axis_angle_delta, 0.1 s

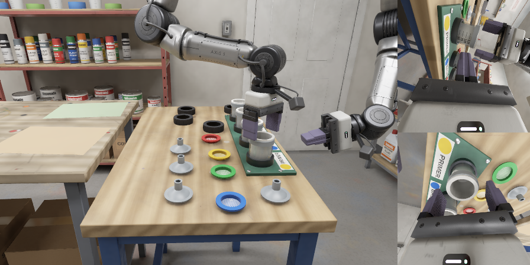R 240 -73 962, 0 0 -100, 62 -79 0, 82. L 237 55 932, 0 -97 -25, 0 -25 97, 0. Base. Camera 870 -251 1210, -93 2 -37, 2 100 0

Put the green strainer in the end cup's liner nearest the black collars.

right position: 1.2 -2.4 2.0; rotation: -0.02 0.01 1.00 2.1
left position: 0.0 0.0 0.0; gripper: 0.0
base: 0.0 0.0 0.0
